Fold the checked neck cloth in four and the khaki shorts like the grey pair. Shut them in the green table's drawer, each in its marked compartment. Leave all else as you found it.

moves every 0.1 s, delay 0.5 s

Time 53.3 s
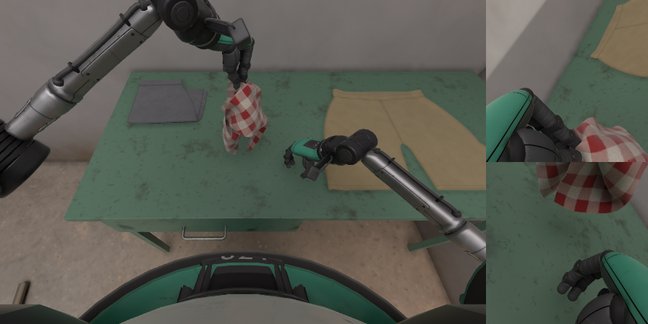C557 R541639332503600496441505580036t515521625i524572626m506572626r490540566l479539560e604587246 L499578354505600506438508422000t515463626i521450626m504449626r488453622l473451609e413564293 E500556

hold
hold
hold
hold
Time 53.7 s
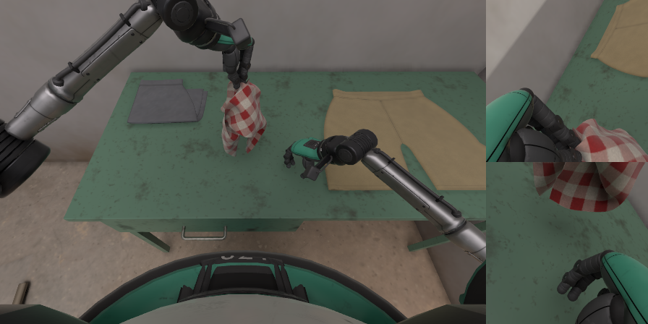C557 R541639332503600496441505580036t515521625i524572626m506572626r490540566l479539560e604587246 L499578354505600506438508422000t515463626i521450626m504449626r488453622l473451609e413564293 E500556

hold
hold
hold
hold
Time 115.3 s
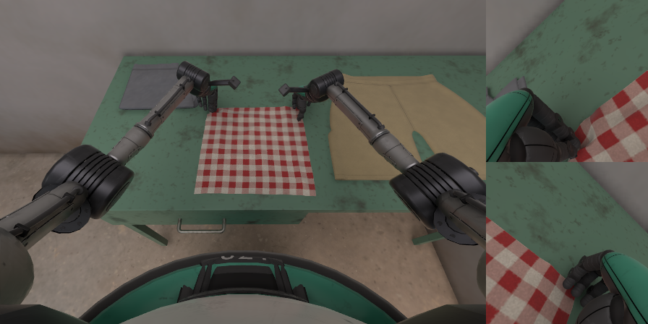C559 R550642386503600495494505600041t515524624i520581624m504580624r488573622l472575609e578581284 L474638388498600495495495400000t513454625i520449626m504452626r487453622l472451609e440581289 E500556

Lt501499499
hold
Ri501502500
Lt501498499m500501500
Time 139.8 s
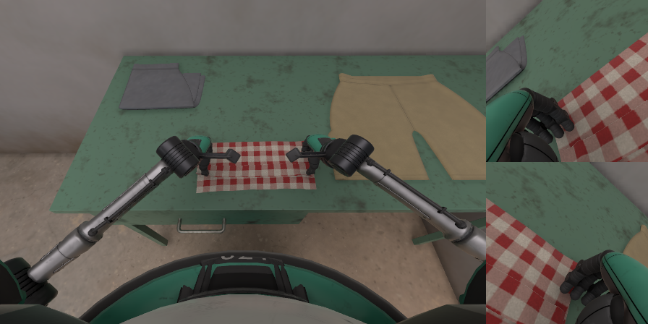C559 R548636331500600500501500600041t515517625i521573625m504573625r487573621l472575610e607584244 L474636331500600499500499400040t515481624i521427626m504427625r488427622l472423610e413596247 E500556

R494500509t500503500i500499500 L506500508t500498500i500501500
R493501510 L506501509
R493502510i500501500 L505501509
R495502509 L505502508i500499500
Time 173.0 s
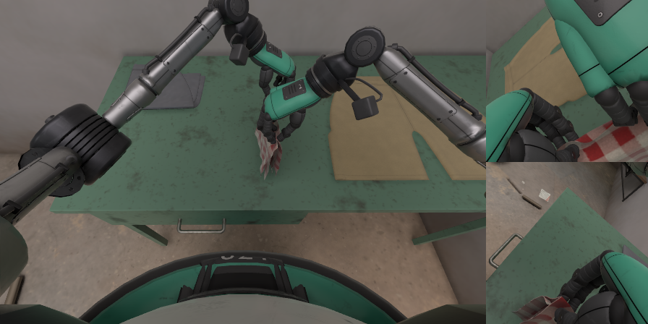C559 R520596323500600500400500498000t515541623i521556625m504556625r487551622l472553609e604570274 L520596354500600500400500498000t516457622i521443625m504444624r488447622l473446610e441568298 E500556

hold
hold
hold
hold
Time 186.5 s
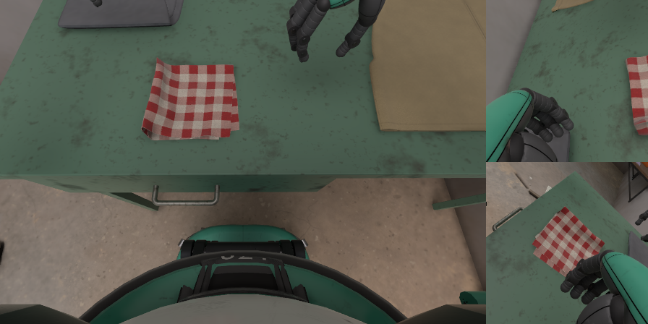C569 R532563319500600500400500492045t515517624i521576625m504577625r487577622l472579609e614542271 L442563354500600500413500450045t515483624i521423625m504423625r488423622l472421609e397554276 E500556

hold
hold
B501497498
B504492494
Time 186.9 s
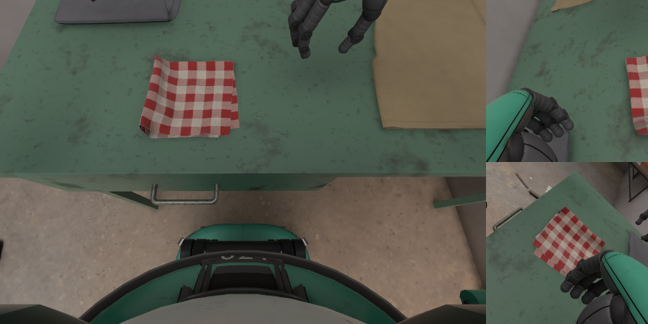C570 R532562318500600500400500492045t515517624i521576625m504577625r487577622l472579609e614542271 L442562353500600500413500450045t515483624i521423625m504423625r488423622l472421609e396554276 E500556

B508484489
B511476483
B514468477
B517461472
B520454468
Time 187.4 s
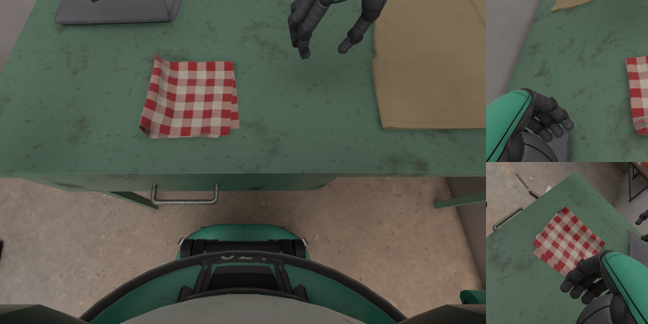C570 R532562318500600500400500492045t515517624i521576625m504577625r487577622l472579609e614542271 L442562354500600500413500450045t515483624i521423625m504423625r488423622l472421609e397555276 E500556

B523449464
B525444460
B526439457
B527435454
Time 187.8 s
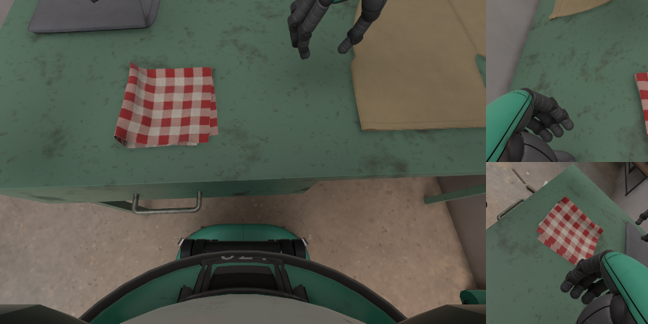C570 R532562318500600500400500492045t515517624i521576625m504577625r487577622l472579609e614542271 L443563354500600500413500450045t515483624i521423625m504423625r488423622l472421609e397555276 E500556

B528433453
B529432452
B529431451
B529432451
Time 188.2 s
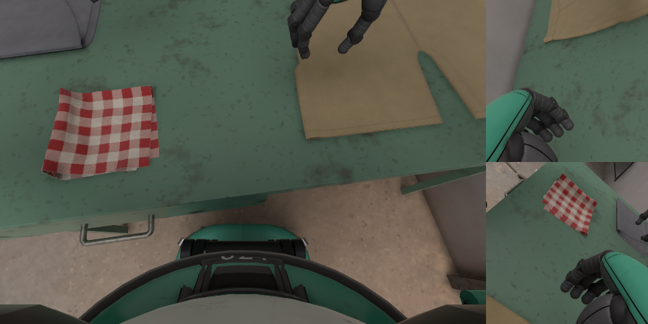C570 R532562318500600500400500492045t515517624i521576625m504577625r487577622l472579609e614542271 L442562354500600500413500450045t515483624i521423625m504423625r488423622l472421609e397555276 E500556

B528433452
B527436454
B526439457
B525443460
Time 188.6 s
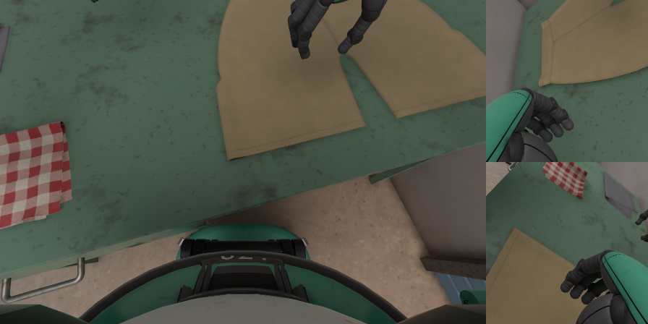C570 R532563318500600500400500492045t515517624i521576625m504577625r487577622l472579609e614542271 L442562354500600500413500450045t515483624i521423625m504423625r488423622l472421609e396555276 E500556

B523448463
B520454467
B518460472
B515467477
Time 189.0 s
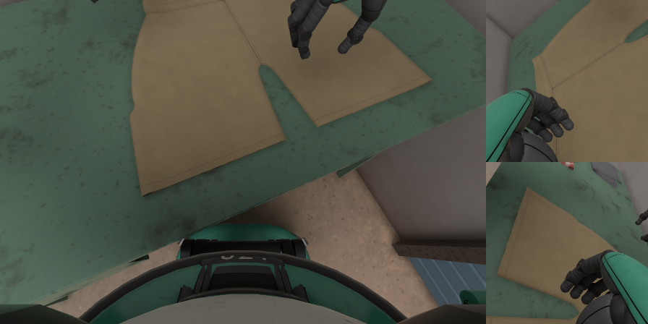C570 R532563318500600500400500492045t515517624i521576625m504577625r487577622l472579609e613542271 L442563354500600500413500450045t515483624i521423625m504423625r488423622l472421609e396555276 E500556

B512475482
B508483487
B504490493
hold
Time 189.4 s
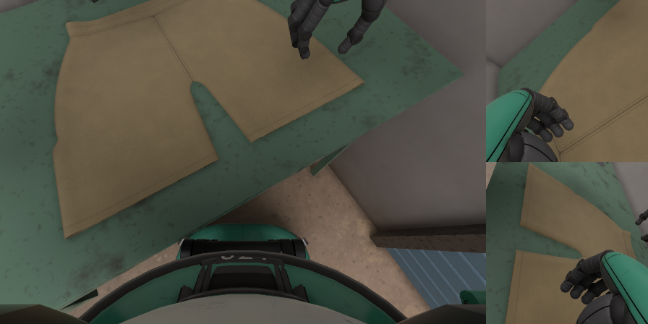C570 R532563318500600500400500492045t515517624i521576625m504577625r487577622l472579609e613542270 L442563353500600500413500450045t515483624i521423625m504423625r488423622l472421609e396555275 E500556

hold
hold
hold
hold
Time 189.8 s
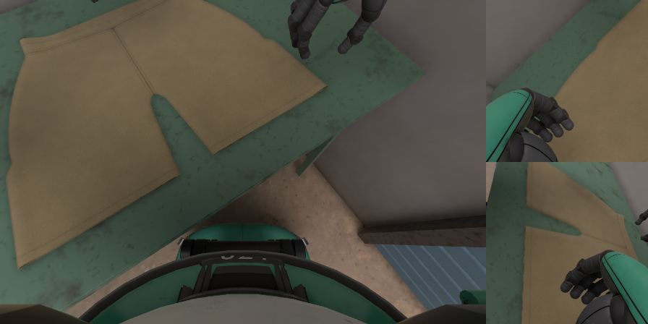C570 R532563318500600500400500492045t515517624i521576625m504577625r487577622l472579609e613542271 L442562354500600500413499450045t515483624i521423625m504423625r488423622l472421609e396555276 E500556

hold
hold
hold
E506491
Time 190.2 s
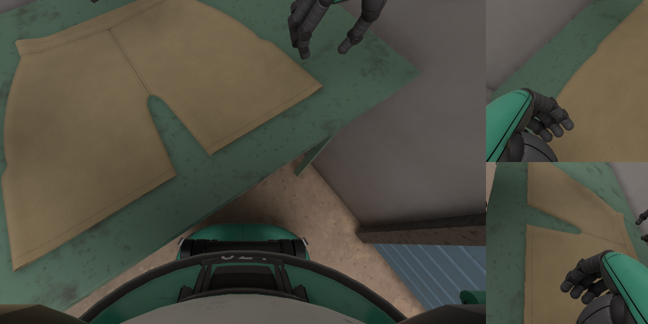C570 R532562318500600500400500492045t515517624i521576625m504577625r487577622l472579609e614542271 L442562354500600500413500450045t515483624i521423625m504423625r488423622l472421609e397555276 E500556

E524468
E546438
E563415
E565413
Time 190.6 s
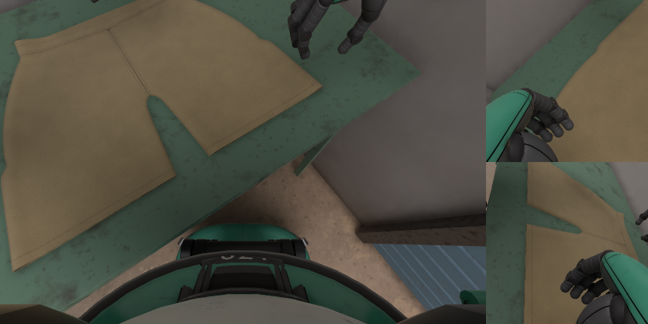C570 R532563318500600500400500492045t515517624i521576625m504577625r487577622l472579609e614542271 L442563354500600500413500450045t515483624i521423625m504423625r488423622l472421609e396555276 E500556

E549434
hold
hold
hold
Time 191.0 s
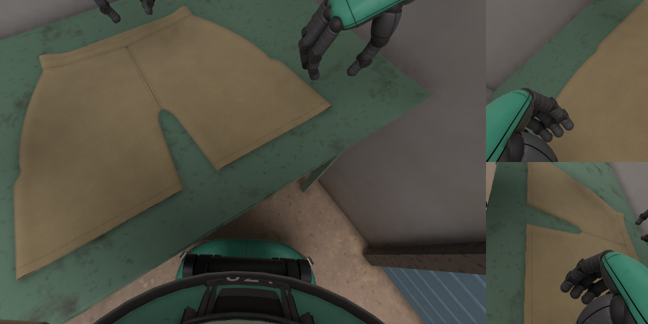C564 R538564314500600500400500499045t515517624i521576625m504577625r487577622l472579609e616544261 L451564356500600500410500457045t515483624i521423625m504423625r488423622l472421609e400556281 E504550

hold
hold
hold
R501500503500497500500t500501500m500499500r500499500 L506500509502500500500
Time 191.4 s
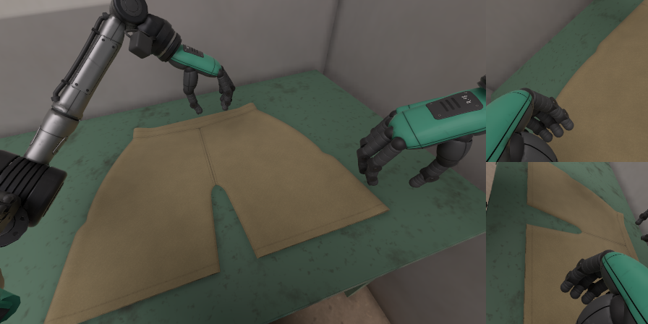C546 R555570301500600500402500520045t515517624i521576625m504577625r487577622l472579609e620549232 L479570360500600500403500477045t515483624i521423625m504423625r488423622l472421609e413562298 E517533

R502501506500494500500t500503500i500499500l500499500 L512501519503499501500
R503504509500490500500t500508499i500497500m500498500 L519504531505498502500
R503507511500487500500t500502500i500499500m500499500 L524507539507498502500
R503511512500485500500t500498500 L526510542509498502500
R503514511500485500500 L524513541509498502500
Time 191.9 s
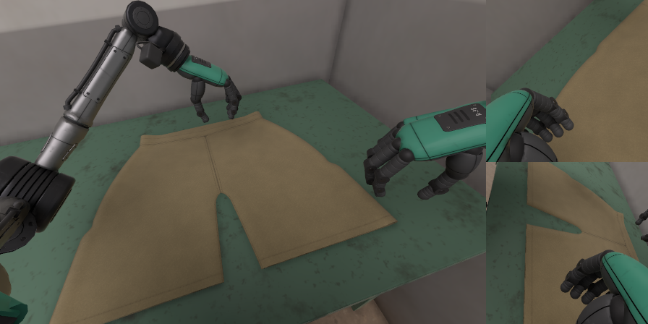C545 R556570300500600500402500522045t515517624i521576625m504577625r487577622l472579609e620550230 L481570360500600500402500478045t515483624i521423625m504423625r488423622l472421609e414562299 E518532

R503517509500485500500 L522517537509498501500
R502520507500485500500 L521519535510498501500
R501522505500485500500 L519522533510498502500
R501524503500486500500 L517523531509498502500
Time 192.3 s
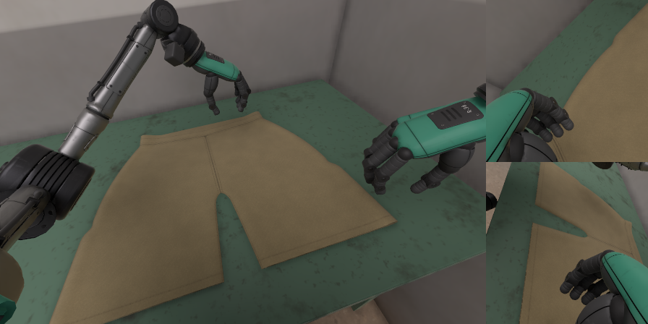C545 R557572303500600500400500509038t515522624i521574625m504575625r487576622l472578609e617551235 L487572372498600506403499477045t515483624i521423625m504423625r488423622l472421609e423560304 E518532

R501527502500490500500 L514527528508498502500
R500530501500494500500 L512530524507499501500
R500527500 L509529518505500501500
R500522499e501504496 L505523512
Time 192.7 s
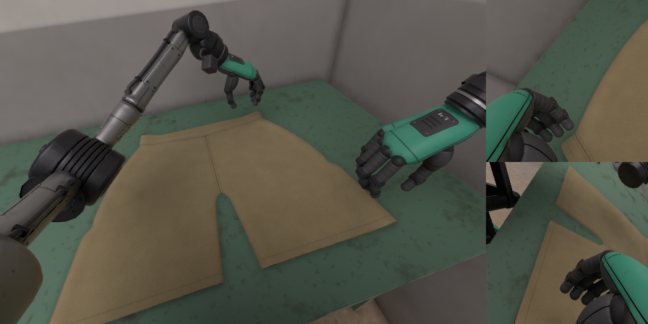C545 R558579307500600500401500487041t515519624i521575625m504575625r487576622l472578609e613554241 L497578388495598517403500474045t515483624i521423625m504423625r488423622l472421609e435558308 E518532

R500512499 L502512506502500500500
hold
L500500500
hold
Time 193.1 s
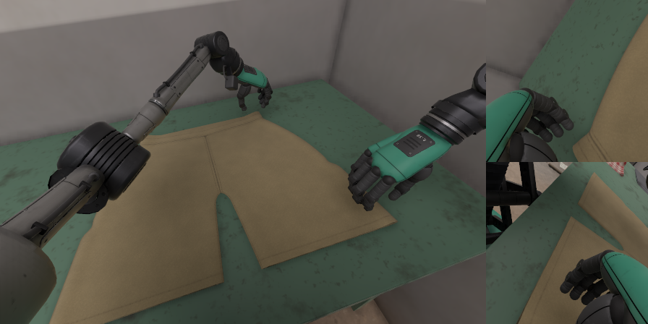C545 R558590308499600500404499472042t515519624i521575625m504575625r487576622l472578609e611558244 L503589399492596527404500472045t515483624i521423625m504423625r488423622l472421609e445556310 E518532

R500500500
R500502500 L500502500
R500504500 L500504500
R501506500 L500506500
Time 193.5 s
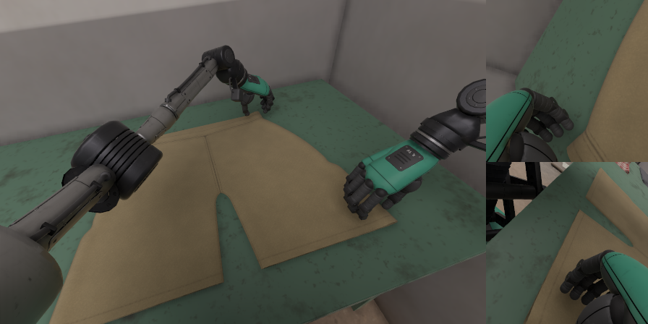C545 R558596308499600500404499472042t515519624i521575625m504575625r487576622l472578609e611559243 L504595403491595530404500472045t515483624i521423625m504423625r488423622l472421609e449556309 E518532

R501507500 L500507500
R500507500 L500507500
R500505500 L500506500
hold
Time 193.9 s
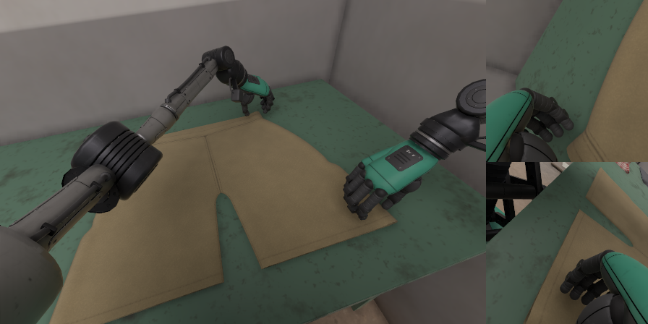C545 R558596308499600500404499472042t515519624i521575625m504575625r487576622l472578609e611559243 L504595403491595530404500472045t515483624i521423625m504423625r488423622l472421609e449556309 E518532

R500501500
hold
L500501500
hold
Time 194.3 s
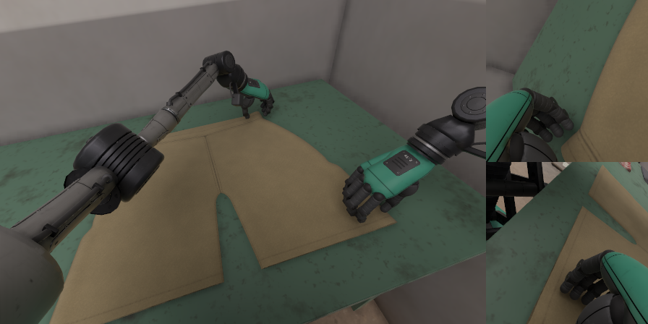C545 R558599308499600500404499472042t515519624i521575625m504575625r487576622l472578609e610561242 L504598403491595530404500472045t515483624i521423625m504423625r488423622l472421609e450557309 E518532

Rt500500501i500500501 Lt500500501
R500502500m499501501 L499501501
R500503500 L499503501
R500504500t500499500i500501500 L500504501
L500504501
hold
Ri501502500
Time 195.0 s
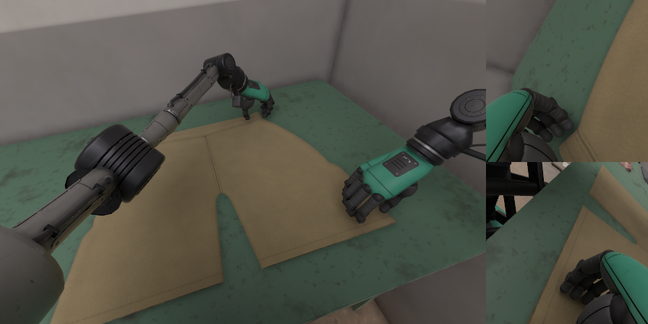C545 R558599308499600500404499472041t515519624i521575626m504575625r487576622l472578609e610561242 L504599403492595530404500472045t515483625i521423625m504423625r488423622l472421609e450558309 E518532

Lt500500499
Rt500506500i500494500m500495500r500494500l501495500 Lt500493499i500505500m500506500r500506500l500507500
Rt500512500i500489500m500489500r500488500l501490500 L499503501t500487500i500511500m500511500r500511500l500512500
Rt500505499i500498500m500499500r500494500l500494500 Li500512500m500512500r500512500l500511500
Rt501512497i500495498m500497499r500494500l500494500 L499503501t500494500i500505500m500505500r500505500l500505500
R501503500t502517496i500491498m500495499r500495500l500494500 Lt500495500i500506500m500503500r500504500l500502500
Rt501516496 Lt501493498i500504499m500502499r500505500l500505500
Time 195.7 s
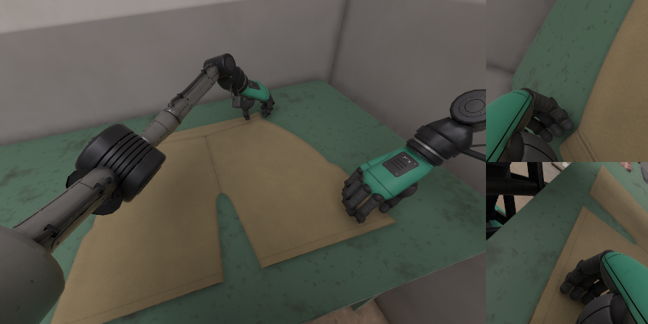C545 R558599308499600500404499472041t515518625i521575625m504575625r487576622l472578609e610561243 L504599404492595530404500472045t515483625i521424625m504423625r488423622l472421609e451557310 E518532

Lt501486496i500508498m501504499r500506500
Rt500506499i500494499m500497500r500497500l500498500 Lt502483495i500510497m501505498r500505500l500505500
Rl500498500 Lt501488497i500507498m500504499
Rm500497500r500497500l500497500 Lt501494498i500504499
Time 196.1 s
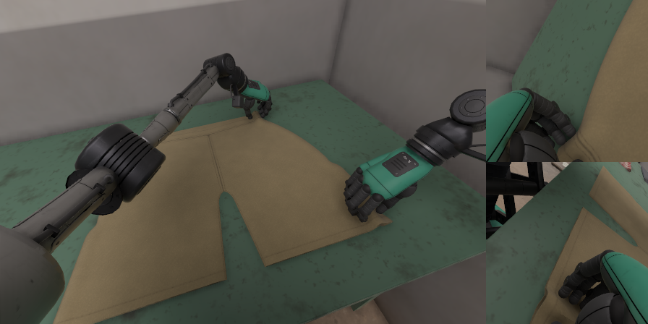C545 R558599308499600500404499472028t515526624i521568625m504569625r487568622l472570610e610561243 L504599403492595530404501472026t515474625i521432626m504434625r488434622l472433609e451557310 E518532

Rt500501500r500497500l500497500 Lt500499500i500502500r500501500l500501500
Rt500498501i500497500l500497500 Lt500502501i500501501r500501500l500501500
Rt500496501i500499500r500497499 Lt500503502i500500501m500500501
Rt499496501 Lt500504502r500502500l500502500
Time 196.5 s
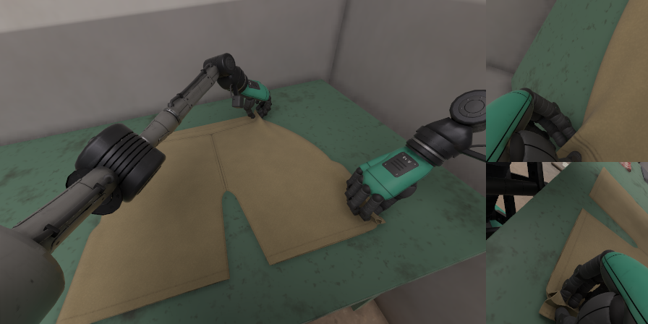C545 R558600308499600500404499472006t516541621i520561624m504563624r487563622l472564610e610561242 L504599403492595530404500472013t515465623i521437625m504437625r488439622l472437609e451557309 E518532

Rt499496502m500500501l500499500
Ri501501501 Lm500501500r500502500l500502500
Rt500497501m500501501 Lt500503501
Rt500498500m500500501r500499500l500499500 Lr500501500
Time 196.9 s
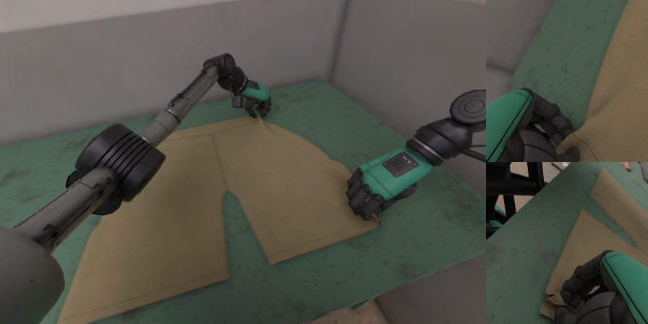C545 R558600308499600500404499472004t516541622i520560624m504561624r487559622l472560610e610561242 L504599403492595530404500472005t516460622i521440624m504440624r488442622l472440609e451557309 E518532

Rr500498500
Rl500499500 Lt500503501
Rt500501500i500499500 Lt500501500m500501500
Rt501509498i500496499m500498499 Lt501494498i500504499m500503499
Rt502517494i500491497m500495498 L499502501t502485494i500509497m500505498l500501500
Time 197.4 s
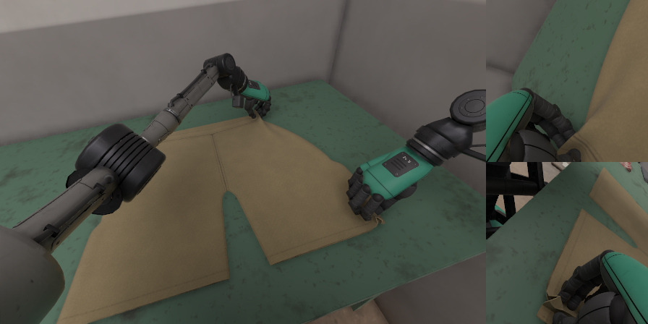C545 R558599308499600500404499472009t515536624i521560625m504561625r487557621l472559610e610561242 L504599403492595530404500472007t515462623i521440625m504440625r488444622l472442609e451557309 E518532

R501502500t502522492i499488496m500494498 Lt502480492i500512496m501506498
Rl500499500 Lr500501500
Rt502517493m500495498r500499500 Lm500506498
Ri500487496m501494498r500498500l500498500 Lt502483492i499511496r500502500l501501500
Rt503517492m501493498 Lm500507497
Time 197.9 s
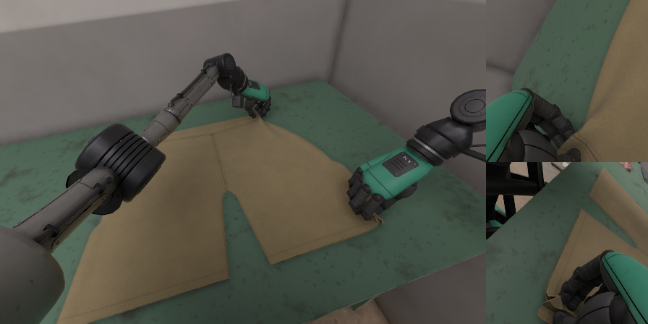C545 R558599308499600500404499472005t515539623i521558625m504559625r487555621l472558610e610561242 L504599403492595530404500472005t516461623i521441625m504442625r488445622l472443609e451557309 E518532

R500502500i500487495 Li499512496
Rt502519492i499487495r500498500l501499500 Ll500501500
Rm500493497
Ri499487495l500499500 L499502500t502482492
Lr500501500
Rl500499500
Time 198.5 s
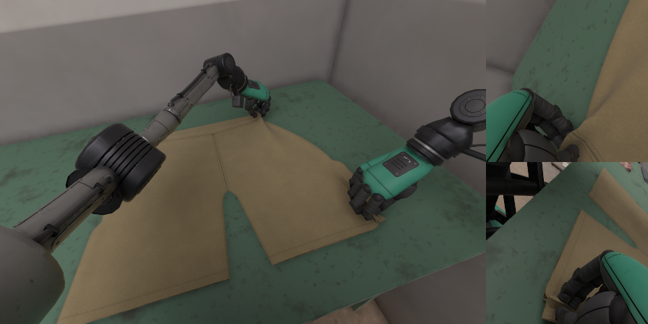C545 R558599308499600500404499472000t516542622i521557625m504558625r487554621l472555610e611561242 L504599403492595530404500473000t516458622i521442625m504442625r488447622l473444609e451557309 E518532

Lm500507497l500501500
R500499500 L499500500
R500494500 L499497500
R499488500i500486495m501492497 L499493500500500499500i499513495m501507498
R497483499 L499490499t501488496i499509497m501505499
R495478498 L497487498t500495498i499505498m501503499
R494475498t502520491r500499500 L496486497500500499500t500494498i500506498r500501500
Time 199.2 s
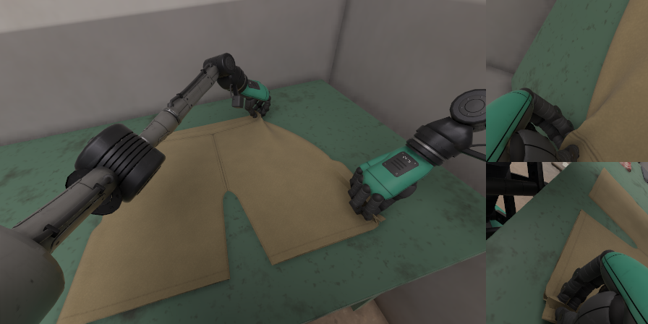C545 R558599308499600500404499472000t515542623i521558625m504558625r487552622l472554610e610561242 L504599403492595530404500472000t516458622i521443625m504443625r488448622l473445609e450557309 E518532

R491473498l500499500 L495484498m500504498l500501500
R487472497 L493485497501500498500m500504499
R484472496 L491484497
R481472496 L489485496500500498500
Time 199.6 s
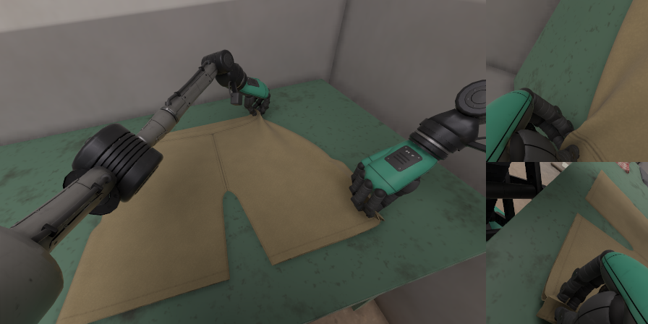C545 R557595308499600500404499472000t516542623i522557625m504558625r487552622l472554610e610560243 L504597403492595530404501472000t516458622i521443625m504443625r488448622l473446609e449557309 E518532

R479473495e497489509 L489484496500500498500
R479474495 L487486496
R478476494 L487487496500500498500e485498499
R477477494 L486487496
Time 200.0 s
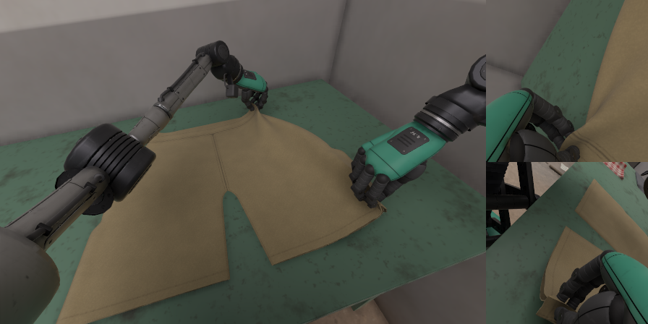C545 R554585307499600500404499472000t516542623i522557625m505558625r487552622l472553610e610557245 L502591402494595531404503472001t516459623i521443625m504443625r488449622l472447609e445557309 E518532

R477477494 L486487497501500498500
R476478494 L486488496
R476477494 L486488496500500498500
R476477493 L486487496500500498500
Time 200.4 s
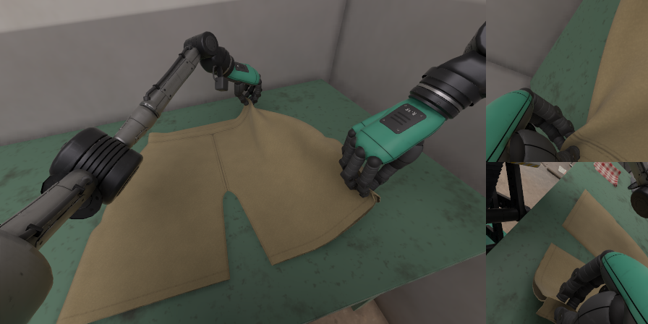C545 R546573306500600500404500472000t516542623i522557625m505558625r487552622l472553610e608553249 L497585401496595531404505472000t516459623i521443625m504444625r488449622l472447609e440558309 E518532

R477477493 L486487497500500498500
R477477494 L487487497
R477477494 L487487496500500498500
R476477494 L486487496
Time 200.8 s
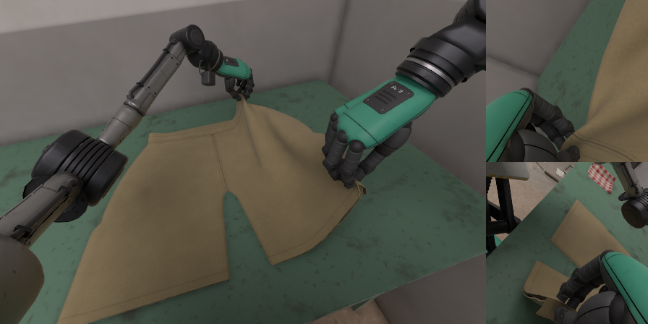C545 R536564303500600500404500472000t516542623i522557625m505558625r487552622l472553610e605550254 L492580399499595532404508472000t516459623i521443625m504444625r488449622l472447609e434558308 E518532

R475478493 L485489496501500498500
R474479493 L486488496
R474481492e487485511 L485489496500500499500
R473482492 L484489496500500499500
